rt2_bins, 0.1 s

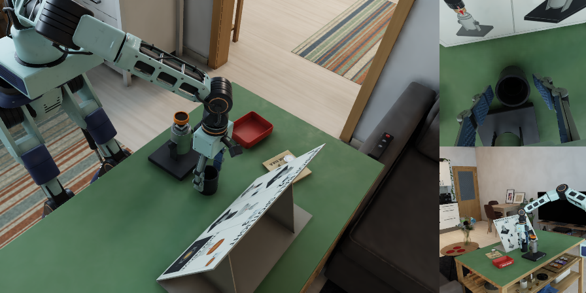R 621 71 820, -1 -1 -100, 8 -100 1, 80. Base. Camera 1016 -513 1670, -37 58 -72, 79 61 9

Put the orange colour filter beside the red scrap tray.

0 128 128 135 128 128 128 108 128 128 128
